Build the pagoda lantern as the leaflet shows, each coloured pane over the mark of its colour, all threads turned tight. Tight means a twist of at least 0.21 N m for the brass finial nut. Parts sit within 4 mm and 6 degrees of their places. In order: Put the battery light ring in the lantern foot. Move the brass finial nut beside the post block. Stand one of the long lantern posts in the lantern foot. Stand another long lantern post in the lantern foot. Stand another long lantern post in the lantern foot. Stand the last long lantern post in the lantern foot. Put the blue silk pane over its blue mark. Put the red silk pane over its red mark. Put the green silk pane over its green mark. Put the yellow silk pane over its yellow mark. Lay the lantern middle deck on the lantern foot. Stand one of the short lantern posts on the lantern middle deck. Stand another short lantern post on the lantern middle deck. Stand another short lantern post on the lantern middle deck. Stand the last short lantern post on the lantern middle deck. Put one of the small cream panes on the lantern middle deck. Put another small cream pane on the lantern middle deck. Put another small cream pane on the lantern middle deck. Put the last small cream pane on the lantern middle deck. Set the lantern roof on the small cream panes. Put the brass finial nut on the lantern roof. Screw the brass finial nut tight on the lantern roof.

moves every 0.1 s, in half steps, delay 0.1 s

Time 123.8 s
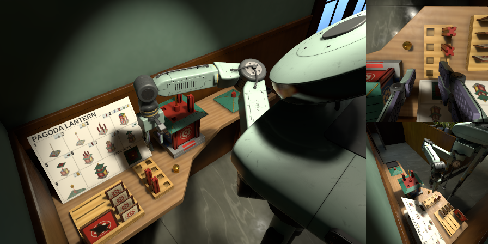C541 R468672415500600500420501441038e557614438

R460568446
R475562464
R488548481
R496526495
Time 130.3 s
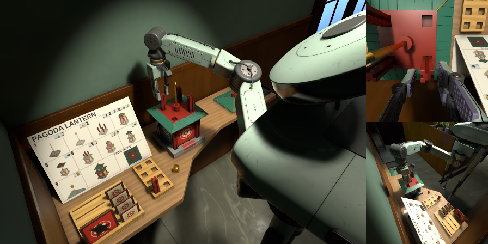C541 R474652475500600500419500441035e553616439

R495456465e502474489
R495488439500498500503e517488494
R496520421e529502499
R495542411e529510501
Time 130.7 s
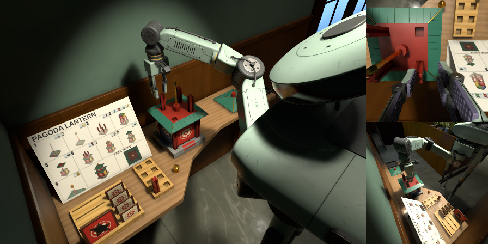C541 R473645465500600501419500441037e554610437

R493554407e526514504
R491556406e519514504
R493558407e511516504
R493558407e504514505
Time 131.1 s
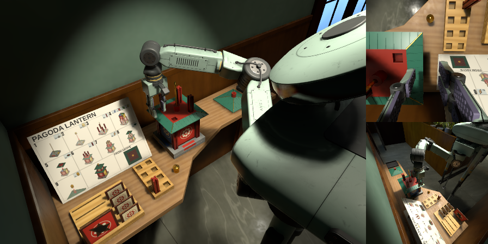C541 R472655448500600501419500441038e560612437

R493556407
R493556407
R492556409
R491558406e476508504
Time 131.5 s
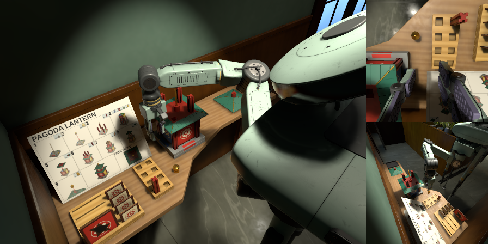C541 R471669425500600501419500441038e560615438

R493556407
R493554410
R493552414
R493548421
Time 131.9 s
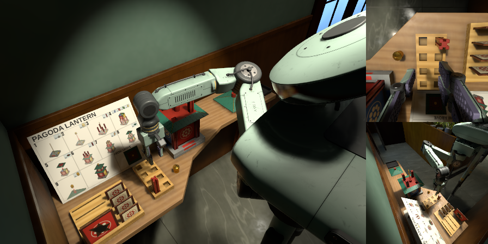C541 R469681405500600500419500441038e554617439

R495534441
R499518467e480496498
R499508486e492494498
R500502496e494502499
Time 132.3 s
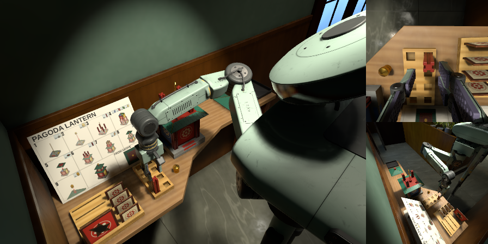C541 R468688394500600500419500441038e546618440

Re500502500
hold
R499500502
R499502502
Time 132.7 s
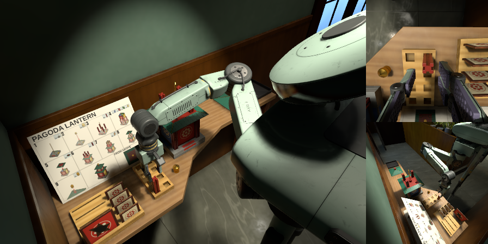C541 R468688394500600500419500441038e546618440

R498516499
R499530497
R498540499
R500546500
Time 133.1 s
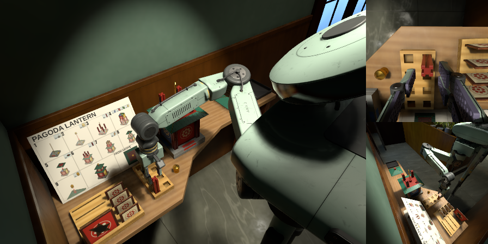C541 R468692394500600500419500441038e545620440

R500534500
R500520500500500500472
R500510500
R500506500
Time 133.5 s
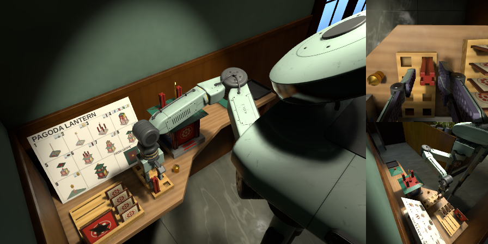C541 R468699394500600500419500441035e544624441

hold
hold
hold
hold
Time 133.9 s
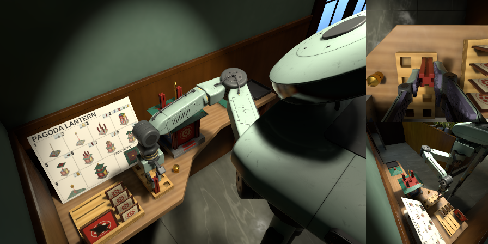C541 R468699394500600500419500441021e544624441

hold
R500486500
R500468500
R501442503e510468492
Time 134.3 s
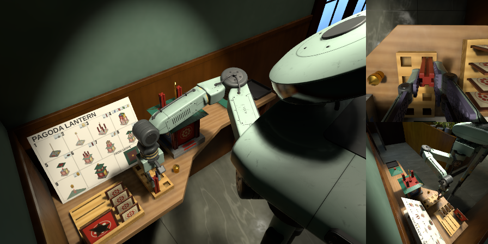C541 R468697394500600500419500441021e544624441

R502422508e519456488
R508406521
R512404535
R516410551
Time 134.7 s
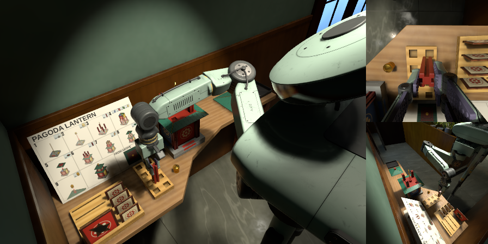C541 R469680397499600500419499441021e549616439

R519416565
R524428573
R525434583e546486490
R526444585e538488490
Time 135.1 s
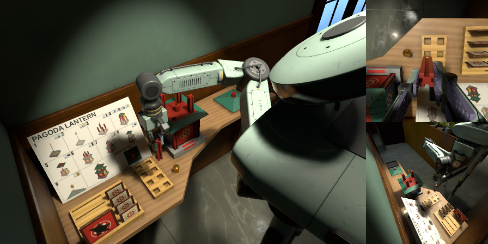C541 R474662412499600499419499441021e559613437

R528450589e535496493
R531454593e532500493
R531458596e525500494
R531462596e519500495
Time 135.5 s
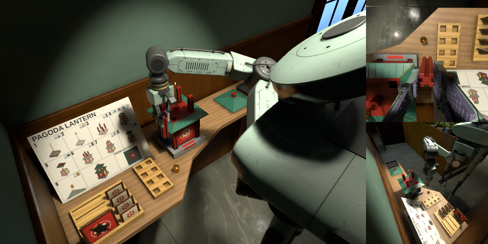C541 R480651431500600499419499441021e567611436

R530470595e513500498
R527484591e509504501
R525498583e509508501
R518514552
